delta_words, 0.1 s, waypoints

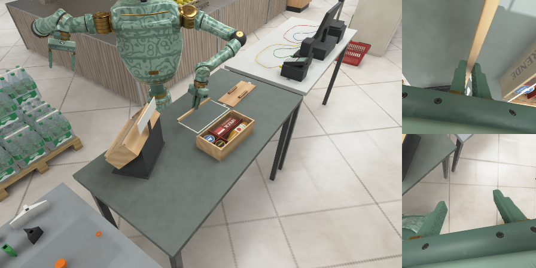R -666 605 1138, -14 86 -49, -88 -34 -34, 80. L -50 914 1221, -21 94 -27, 75 -2 -66, 11. Base. Camera 1020, -1 68 74, 100 2 0

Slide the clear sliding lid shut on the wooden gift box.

R down 1 near 1 tipaway 0 L down 8 tipaway 2 tipleft 1 close 11 B499500500
